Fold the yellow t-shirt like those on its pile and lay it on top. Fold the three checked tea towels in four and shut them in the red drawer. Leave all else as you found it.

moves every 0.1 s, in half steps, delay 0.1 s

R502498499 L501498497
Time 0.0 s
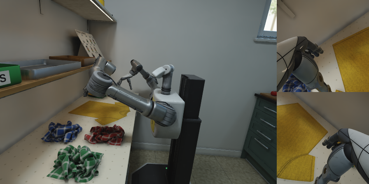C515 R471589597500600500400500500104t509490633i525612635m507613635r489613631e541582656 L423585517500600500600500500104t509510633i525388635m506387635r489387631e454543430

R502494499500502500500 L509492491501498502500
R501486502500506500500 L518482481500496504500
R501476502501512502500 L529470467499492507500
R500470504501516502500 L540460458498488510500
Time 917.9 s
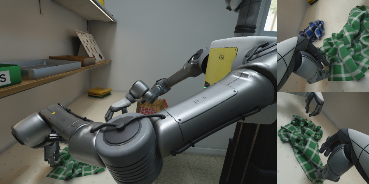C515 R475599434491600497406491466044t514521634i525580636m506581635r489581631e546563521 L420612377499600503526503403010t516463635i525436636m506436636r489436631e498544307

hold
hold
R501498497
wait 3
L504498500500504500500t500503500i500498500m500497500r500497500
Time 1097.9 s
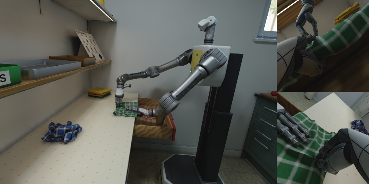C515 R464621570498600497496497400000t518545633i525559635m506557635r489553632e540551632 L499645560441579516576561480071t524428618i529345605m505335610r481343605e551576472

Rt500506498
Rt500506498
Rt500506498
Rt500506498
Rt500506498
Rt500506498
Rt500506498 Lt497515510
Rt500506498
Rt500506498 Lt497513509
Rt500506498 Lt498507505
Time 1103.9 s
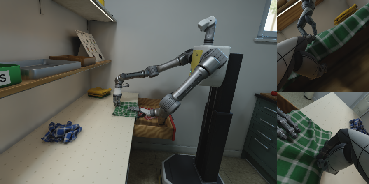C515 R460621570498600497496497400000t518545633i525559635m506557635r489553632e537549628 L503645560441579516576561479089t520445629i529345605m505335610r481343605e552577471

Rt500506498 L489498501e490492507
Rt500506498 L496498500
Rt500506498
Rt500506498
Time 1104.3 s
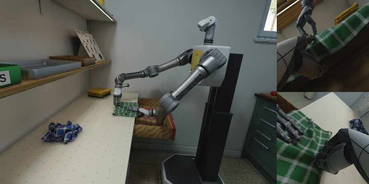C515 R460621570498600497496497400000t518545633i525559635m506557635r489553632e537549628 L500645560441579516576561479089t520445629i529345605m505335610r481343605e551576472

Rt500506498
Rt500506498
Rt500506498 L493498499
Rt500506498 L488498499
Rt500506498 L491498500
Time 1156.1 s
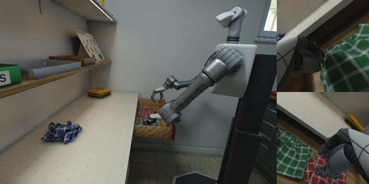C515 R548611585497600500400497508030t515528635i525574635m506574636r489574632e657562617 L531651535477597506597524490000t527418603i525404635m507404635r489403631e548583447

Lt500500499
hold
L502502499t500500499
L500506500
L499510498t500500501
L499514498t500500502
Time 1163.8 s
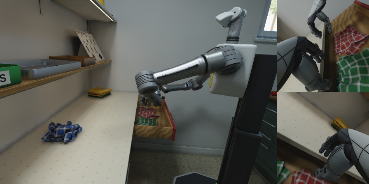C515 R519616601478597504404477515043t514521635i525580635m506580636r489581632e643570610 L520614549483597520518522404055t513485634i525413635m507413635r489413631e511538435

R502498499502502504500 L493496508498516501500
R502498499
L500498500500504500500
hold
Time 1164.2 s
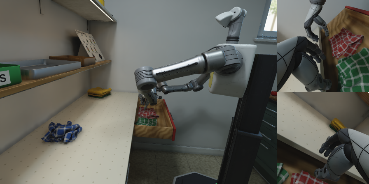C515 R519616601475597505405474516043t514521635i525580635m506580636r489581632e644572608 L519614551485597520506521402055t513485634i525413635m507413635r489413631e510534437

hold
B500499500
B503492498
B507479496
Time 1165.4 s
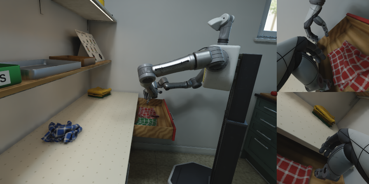C515 R530617644475597506406474521043t514521635i525580635m506580636r489581632e655572644 L528614594486597521500521402055t513485634i525413635m507413635r489413631e513534480

hold
hold
hold
hold
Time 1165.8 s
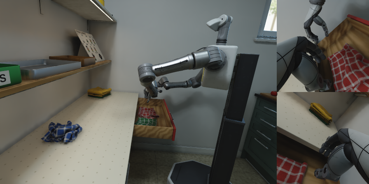C515 R531616649475597506406474521043t514521635i525580635m506580636r489581632e656572649 L528614598486597521500521402055t513485634i525413635m507413635r489413631e513534485

hold
hold
hold
hold
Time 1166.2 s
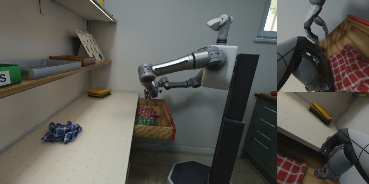C515 R532616649475597506406474521043t514521635i525580635m506580636r489581632e656572649 L528614599486597521500521402055t513485634i525413635m507413635r489413631e513534486

R497502499499506498500t500502500i500498500m500498500r500498500 L496504500498500501500t500498500i500502500m500502500r500502500
R495508504497512497500 L490514507496500500500t501495500i500505500m500505500r500505500
R491512509495518498500i500499500 L486522513496500500500
R486516508495522498500 L482526515494502501500t500499500i500500501m500500501r500504500
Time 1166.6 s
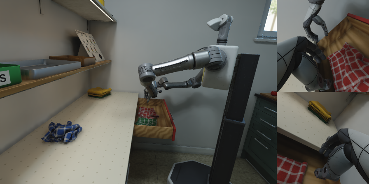C515 R531617649477597506406476525040t514522635i525579635m506579636r489580632e655573648 L527615599486597520500520402051t513483634i525416635m507416635r489415631e514534487

R484520509496526495500 L480532514491502500500t500494500i500503500m500501500
R484522509493530494500 L478534514491500500500t500500501i500501500
R484522509493530494500 L482536513491500500500t500498500i500502500
R484522507494530496500 L483536510492502501500t500501500m500501500
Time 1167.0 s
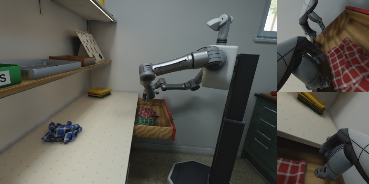C515 R528622652481598505412481544040t514523635i525579635m506578636r489580632e649579641 L523623602487598514499514401044t514478634i525419635m507418635r489419631e515534495

R484524507492528497500 L484536507494502501500
R485526507490528498500 L486536504496500502500
R485528505490528498500 L487538501
R484528503490528498500 L489538501
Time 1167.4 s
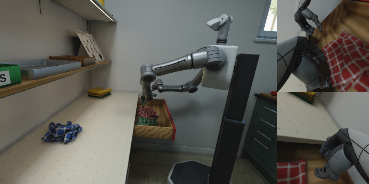C515 R524628654484599501423487563040t514523635i525579635m506578636r489579632e641583634 L519631604486599509498509400044t514479634i525419636m507419635r489419631e517536501

R484528503488528499500 L487538500
R484528503488528499500e458502475 L489536501
R486528504488526499500 L493534499
R488524503491522500500 L494530501
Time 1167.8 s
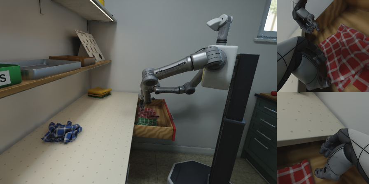C515 R521635655485599495438495579040t514523635i525579635m506578636r489579632e633585627 L516640605486599509498508400044t514479634i525419636m507419635r489419631e521544502

R492518501494516501500 L496522500
R495510498496510500500 L499514498
L501506497
R501498497500502500500
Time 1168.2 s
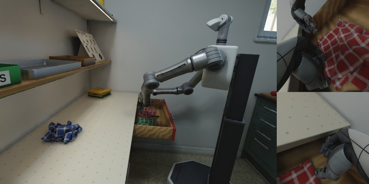C515 R518640655485598491449500586040t514523635i525579635m506578636r489579632e628585623 L515645605486599509498509400044t514479634i525419636m507419635r489419631e524549503

L502498499
hold
hold
hold
L501504497
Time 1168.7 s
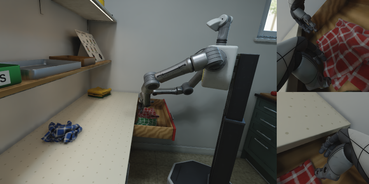C515 R518640655485598491450500586040t514523635i525579635m506578636r489579632e627585623 L515646605486599509498509400044t514479634i525419636m507419635r489419631e524549503

L501512497
L502520499
L502524499
L504526498
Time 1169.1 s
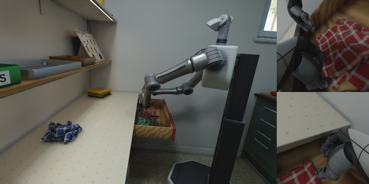C515 R518640655485598491450500586040t514523635i525579635m506578636r489579632e627585623 L515649605486599509498509400044t514479634i525419636m507419635r489419631e526552504

L502524499
L501518497
L501512497
L502504499
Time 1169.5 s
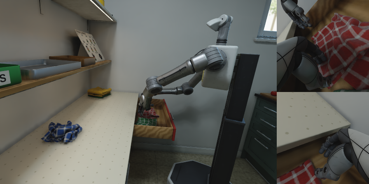C515 R518640655485598491450500586040t514523635i525579635m506578636r489579632e627585623 L515654605486599509498509400044t514479634i525419636m507419635r489419631e529556505

hold
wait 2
L501500497499500498500
L501502497
L500502500
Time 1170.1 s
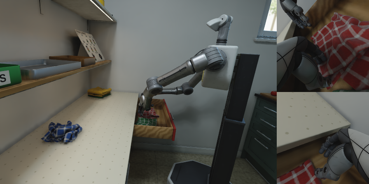C515 R518640655485598491450500586040t514523635i525579635m506578636r489579632e627585623 L515655605486599509498508400044t514479634i525419636m507419635r489419631e530557505

L502504499
L501504497
hold
L501502497
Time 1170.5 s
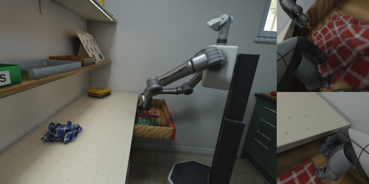C515 R519640655484598491450500586040t514523635i525579635m506578636r489579632e627585623 L515655606487599508498508400044t514479634i525419636m507419635r489419631e530557506

hold
hold
L502502499503500501500t500497500i500504500m500503500r500504500
L501502502507500501500t501494500i500508500m500507500r500507500
L501502502t502490500i500510500m500510500r500510500
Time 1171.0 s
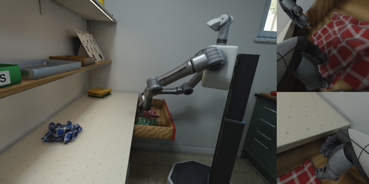C515 R518640655484598491450500586040t514523635i525579635m506578636r489579632e627585623 L515655606486599509498509400043t514480634i525421636m507421635r489421631e530557506

L501504502506500499500t502488500i500511500m500511500r500511500
L502504505506500499500t502489500i500511500m500511500r500511500
L502502504507500501500t502489500i500506500m500505500r500505500
L502502504t502490500i500505499m500505500r500505500
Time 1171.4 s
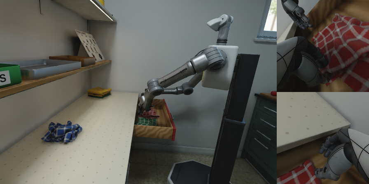C515 R518640655484598491450500586040t514523635i525579635m506578636r489579632e627585623 L515655607486598512498512401019t515469634i525435636m507434635r489435632e532560505

L502502504504500500500t500497499i500504499m500502500r500505500
L502502505506502499500t500492497i499509498m500505499r500508500
L502500504506502499500t501486495i498512497m500506498r500507500
L502500504504500500500t501486495m500506498
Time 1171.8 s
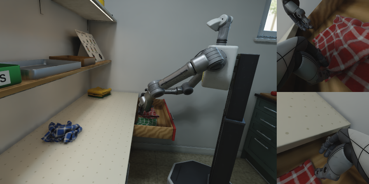C515 R518640655485598491450500586040t514523635i525579635m506578636r489579632e627585623 L515656608486598516498515401005t517461633i524442635m507439635r489442632e534563504

L502500504504500500500t500489496i499508497
L502500504504500500500t500489497r500501500
L502500504504500500500t500490497r500501500
Lt500491497r500502500
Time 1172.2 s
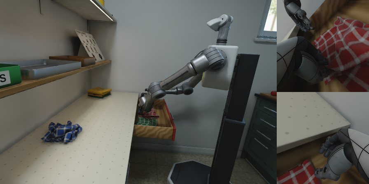C515 R519640655484598491450500586040t514523635i525579635m506578636r489579632e627585623 L515655610487597519498518402001t517459633i524443635m507441634r489445632e535565503

L500502500503500501500t500493498i499506498
L500502500t500495499i499505499m499502500
Lt500496499i499504499
Lt500497499m500502500
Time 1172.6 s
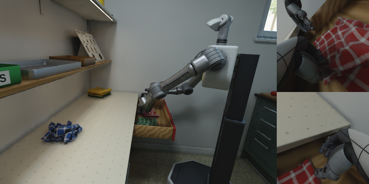C515 R518640655484598491450500586040t514523635i525579635m506578636r489579632e627585623 L515655610486597520498520402001t517460633i524444635m506441635r489446632e537567503

Lt500498500r500501500
Lt500499500i500502500m500501500
Lt500496499i500503499m500502499
Lt500492498i499506498m500503499
Lt500491498
Lt500491498
Lt500491498i499507498m500504499r500501500
Lt501491497
Lt501491497
Lt501490497i499508497m499505498
Lt501490497
R499500498 L501500497t501490497
R499504498 L503496497503502501500t501490497
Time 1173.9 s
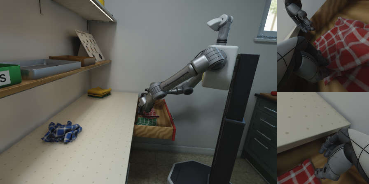C515 R518640655484598491450500586040t514523635i525579635m506578636r489579632e627585623 L515655611486597520498520402000t517460634i526444636m506442636r489448632e537567503

R498508496 L503492497505502502500t501490497
R498510495 L505488496506502504500t501490497
R497512493 L505482496508502503500t500493498i498506498m500503498
R496514491 L505480496510502502500t500496499i498504499m500502499
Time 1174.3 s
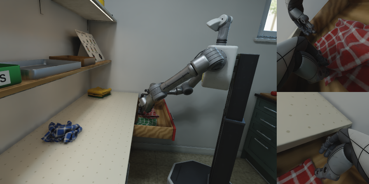C515 R518642655485598491449500586040t514523635i525579635m506578636r489579632e626585622 L515654610485596523496522403000t517460634i526444636m506442636r489448632e537568501

R497516493 L505482496510502502500t500496499
R497514493 L503482497508502503500t500495499i499505498
R499510494 L504486498505502502500t500496499
R499506494 L502488499504500500500t500495499
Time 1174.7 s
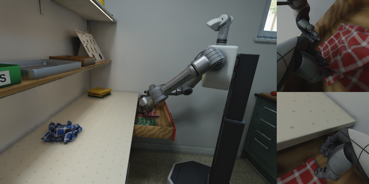C515 R517645654485598491450500586040t514523635i525579635m506578636r489579632e625586621 L516650610484594529494528404001t517461634i525444636m506443636r489448632e538571496

R498504496 Lt500495499
L501496497503500501500t500495499i499504499
R502498499 Lt500495499m500503499
hold
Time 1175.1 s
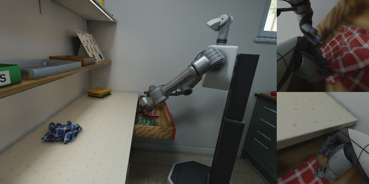C515 R516647653485598491450500586040t514523635i525579635m506578636r489579632e624586620 L516649610484594531494531405001t517460634i525444636m506442636r489448632e538572494

hold
Lt501494498i499505498m500503499
hold
R501502497
R501508497
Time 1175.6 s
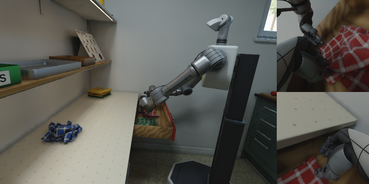C515 R516647653484598491450500586040t514523635i525579635m506578636r489579632e624586620 L516649610483593531494531405001t517461634i526445636m506443636r489448632e539572494

R502514495
R501518493
R501520493
R501518493
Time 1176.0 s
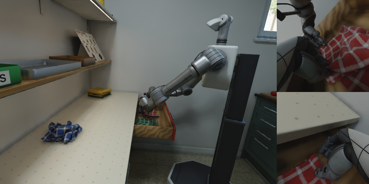C515 R516651652485598491450500586040t514523635i525579635m506578636r489579632e624586619 L516649610483593531494531405001t517461634i526445636m506443636r489448632e539572494

R502514495
R502508495
hold
R502498499
